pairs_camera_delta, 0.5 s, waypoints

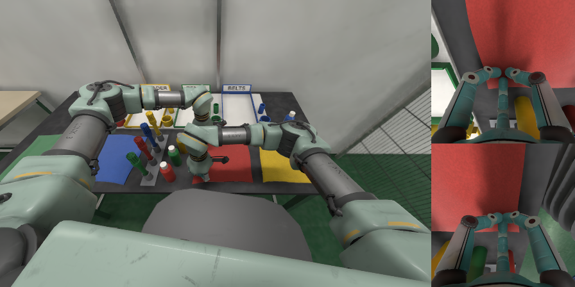R -55 128 593, 0 61 79, -50 69 -53, 0, tips 0 -9 143, 6 2 143, -6 3 143. L -56 -16 703, 0 61 79, 50 68 -53, 10, tips 0 13 146, 11 -6 146, -11 -6 146. Base. Head 8 52. Camera 1384, 0 -61 -79

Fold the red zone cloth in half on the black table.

R: position x=+1 y=-1 z=+2 rotation rx=+0.0 ry=-0.1 rz=+0.0 grip=+18 thumb thumb_x=+0 thumb_y=+19 thumb_z=-11 index index_x=-24 index_y=-13 index_z=-19 middle middle_x=+24 middle_y=-13 middle_z=-19 | L: position x=+2 y=+2 z=+0 rotation rx=+0.0 ry=-0.1 rz=+0.1 grip=-10 thumb thumb_x=+0 thumb_y=-3 thumb_z=+1 index index_x=-3 index_y=+2 index_z=+1 middle middle_x=+3 middle_y=+1 middle_z=+1 | base forward=+0 left=+0 turn_left=+0.0
